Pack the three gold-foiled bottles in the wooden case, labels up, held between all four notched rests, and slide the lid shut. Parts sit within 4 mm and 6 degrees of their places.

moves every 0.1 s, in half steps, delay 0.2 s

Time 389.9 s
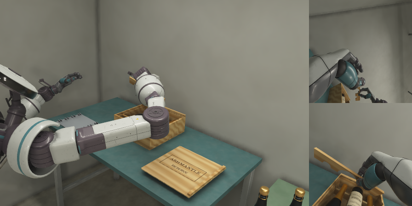C522 R507669697504591541561465571002t521546653i529569654m506569654e510648543 L378659726582462458462518409020t521462653i530422655m506422654e262735641

R582566485492514474500
R563566490494512480500e503522499
R539564494497508486500e502518501
R518552497e502518501
R506536499e501510498
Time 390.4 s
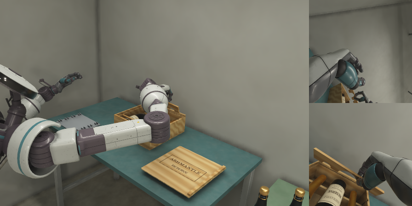C522 R528685693527591533562458566002t521546653i529569654m506569654e511653542 L378659725582462458462518409020t521462653i530422655m506422654e262735641

R498520499e501508498
R497506501
hold
hold
hold
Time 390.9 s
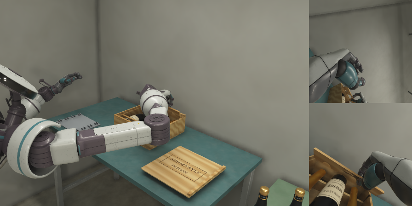C522 R529692693529590532562457566002t521546653i529569654m506569654e511656542 L378659726582462458462518409020t521462653i530422655m506422654e262735641

hold
R496500502499498497500
R491502506498494496500
R488508509498494496500
R490516508497494498500
R495518504
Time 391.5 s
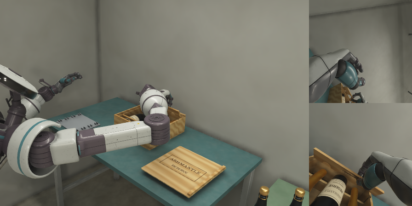C522 R528692694530590532559456568002t521546653i529569654m506569654e511656543 L378659726582462458462518409020t521462653i530422655m506422654e262735642

R499516502
hold
hold
hold
hold
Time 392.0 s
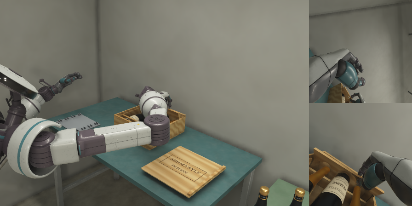C522 R527695694530590532558457569002t521546653i529569654m506569654e511657543 L378659726582462458462518409020t521462653i530422655m506422654e262735642

R500500500
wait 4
R499502502
R496504502501500498500
R495506504
R496506502
R499508502
R500508500502500501500
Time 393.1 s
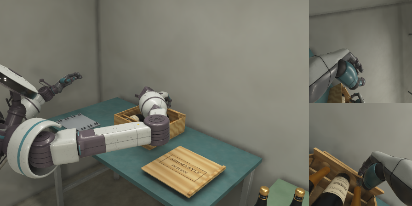C522 R526696695530590532557456569002t521546653i529569654m506569654e511657544 L378659726582462458462518409020t521462653i530422655m506422654e262735642

R499508497
R499506497
R497506498
R497504498499500502500
R497504498
